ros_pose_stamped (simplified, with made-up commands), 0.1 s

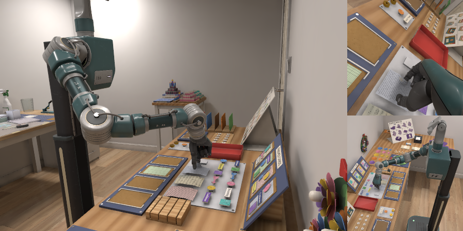R 530 -40 27, -1 -17 -99, 5 98 -17, 18, tips 15 23 124, 15 70 125, 6 44 74, -10 40 66, -21 39 60. Base. Camera 740 -919 420, -31 93 -21, 95 31 -4
pose: {position: {x: 0.5298, y: -0.0396, z: 0.0266}, orientation: {x: -0.025, y: -0.996, z: 0.086, w: 0.002}}
gripper: {position: 0.0183}
thumb: {thumb_x: 0.0153, thumb_y: 0.0235, thumb_z: 0.1243}
index: {index_x: 0.0151, index_y: 0.0701, index_z: 0.1253}
middle: {middle_x: 0.0062, middle_y: 0.0436, middle_z: 0.0739}
ring: {ring_x: -0.0098, ring_y: 0.0400, ring_z: 0.0663}
little: {little_x: -0.0214, little_y: 0.0391, little_z: 0.0596}
base: {forward: 0.0000, left: 0.0000, turn_left: 0.000}

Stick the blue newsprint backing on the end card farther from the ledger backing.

pose: {position: {x: 0.5304, y: -0.0364, z: 0.0251}, orientation: {x: -0.024, y: -0.996, z: 0.086, w: 0.002}}
gripper: {position: 0.0127}
thumb: {thumb_x: 0.0153, thumb_y: 0.0275, thumb_z: 0.1243}
index: {index_x: 0.0151, index_y: 0.0651, index_z: 0.1253}
middle: {middle_x: 0.0061, middle_y: 0.0439, middle_z: 0.0742}
ring: {ring_x: -0.0098, ring_y: 0.0400, ring_z: 0.0669}
little: {little_x: -0.0211, little_y: 0.0391, little_z: 0.0602}
base: {forward: -0.0001, left: 0.0000, turn_left: 0.000}
